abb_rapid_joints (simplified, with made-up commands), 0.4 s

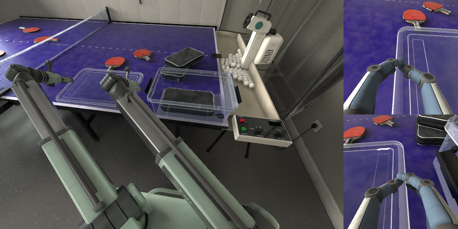R joints -51 104 203 -38 -71 143, 618 304 849, 77 1 -64, 1 -100 -2, 0, tips 0 -3 143, 12 0 143, -12 18 146. L joints 54 103 245 41 -74 35, 618 692 849, 77 -1 -64, -1 -100 1, 0, tips 0 3 143, 12 0 143, -12 -17 147. Torso joints 346. Camera 38 13 1314, 66 10 -75, 15 -99 0
T_ROB_R: MoveAbsJ [-50.9,104.1,202.7,-38.1,-71.2,142.8], v10, fine, tool0;
T_ROB_R: g_MoveTo 0.0;
T_ROB_R: Set_thumb [0.0,-2.9,143.0];
T_ROB_R: Set_index [11.5,0.0,143.1];
T_ROB_R: Set_middle [-11.5,17.6,146.4];
T_ROB_L: MoveAbsJ [53.9,103.2,244.7,40.7,-73.6,34.8], v10, fine, tool0;
T_ROB_L: g_MoveTo 0.0;
T_ROB_L: Set_thumb [0.0,3.0,143.3];
T_ROB_L: Set_index [11.5,0.0,142.9];
T_ROB_L: Set_middle [-11.5,-17.3,146.6];
Set_torso [345.8];

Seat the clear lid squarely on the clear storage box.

T_ROB_R: MoveAbsJ [-49.9,113.8,225.0,-36.1,-78.4,136.2], v300, fine, tool0;
T_ROB_R: Set_thumb [0.0,22.0,125.1];
T_ROB_R: Set_index [11.5,-15.1,133.3];
T_ROB_R: Set_middle [-11.5,-8.3,134.5];
T_ROB_L: MoveAbsJ [53.0,112.3,264.0,38.7,-79.9,41.7], v300, fine, tool0;
T_ROB_L: Set_thumb [0.0,-22.9,125.3];
T_ROB_L: Set_index [11.5,15.3,134.0];
T_ROB_L: Set_middle [-11.5,9.1,133.9];
